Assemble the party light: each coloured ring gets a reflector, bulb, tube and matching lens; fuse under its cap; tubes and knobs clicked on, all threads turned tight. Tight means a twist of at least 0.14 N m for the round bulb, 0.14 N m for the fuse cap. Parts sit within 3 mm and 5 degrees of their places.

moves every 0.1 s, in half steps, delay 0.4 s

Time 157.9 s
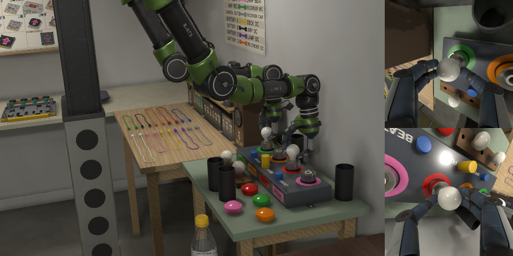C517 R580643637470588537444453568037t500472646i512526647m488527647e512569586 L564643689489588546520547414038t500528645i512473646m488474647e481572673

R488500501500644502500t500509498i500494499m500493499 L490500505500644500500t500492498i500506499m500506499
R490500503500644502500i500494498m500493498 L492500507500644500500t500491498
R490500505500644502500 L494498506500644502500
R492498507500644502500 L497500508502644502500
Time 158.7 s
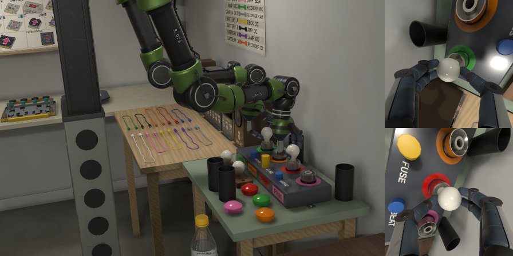C517 R578643637537588530568452556035t500473645i512525646m488526647e499575582 L563643690546588511415547479036t500528645i512474646m488475647e468576675

R500498506502644500500 L504498504502644500500
R502498506502644500500 L506500504502644500500
R504498504502644500500 L506500502502644500500
R506498502502642500500 L506498500502644498500
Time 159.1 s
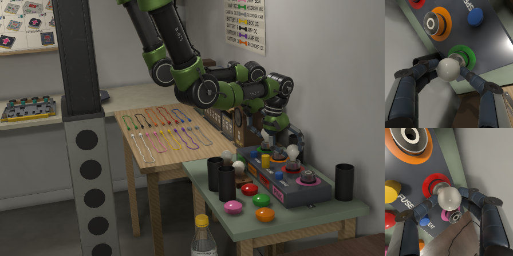C517 R578643638547588493587453487035t500473645i512525646m488526646e501573586 L564643691539588473427548549036t500528645i512474646m488475647e471575677

R506498500502642500500 L506498496502644498500
R506498500502644500500 L506498496502644498500
R506498498502640500500 L506498494502640500500
R506498496500626498500 L504498494500624498500
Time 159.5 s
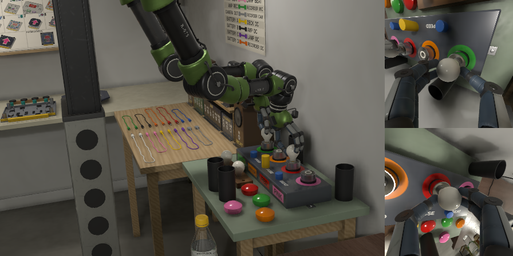C517 R579644638526588460549453427036t500473645i512525646m488526646e508569593 L564643691506588453488548587036t500527645i512474646m488475647e480572681

R504498496500602498500 L502498494500602498500
R502498496500566498500 L500498496500566498500
hold
hold
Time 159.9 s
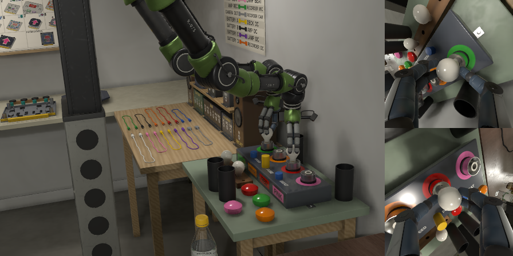C517 R579644638488588454479453414035t500473645i512525646m488526646e516563597 L565643691469588464556547568036t500527645i512474646m488475647e489567681

hold
hold
R498498498500500500500
Rt500505499i500497500m500497500 Lt500496499i500503499m500503499
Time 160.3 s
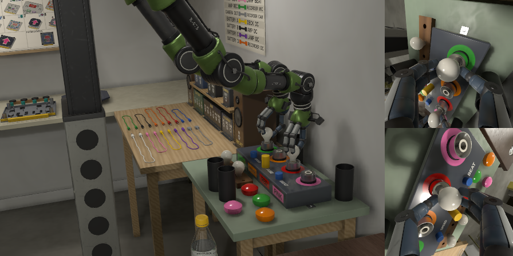C517 R580644638470588464443453433035t500473645i512525646m488526646e519562597 L565643691457588481581547536036t500527645i512474646m488475647e492566680

Rt500499500i500499500m500499500 Lt500501500i500501500m500501500
Rt500498500i500501500m500501500 Lt500502500i500498500m500499500
Rt500497500i500503500m500503500 Lt500503500i500497500m500497500
R496498500500486500500t500497500i500504500m500504500 L498500500500486500500t500503500i500496500m500496500
R494498500500460500500t500496500i500506500m500505500 L496500500500460500500t500504500i500495500m500493500
R492498503500426500500 L494498500500426500500m500495500
R490498503500394500500 L492498503500394500500
R488498501500374500500 L490498505500374500500
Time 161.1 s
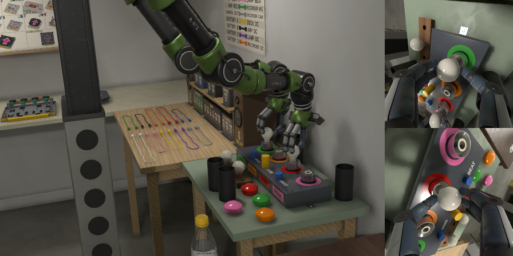C517 R580644638469588464442453433040t500470645i512527647m488528647e519561597 L565643691457588481581547535041t500530645i512471647m488473647e491566680

R486500501500364500500 L490498505500364500500
R488500499502360500500 L490498503500360500500
R490498497502358500500 L490498501502358500500
R492498495500358500500 L490498499502358502500
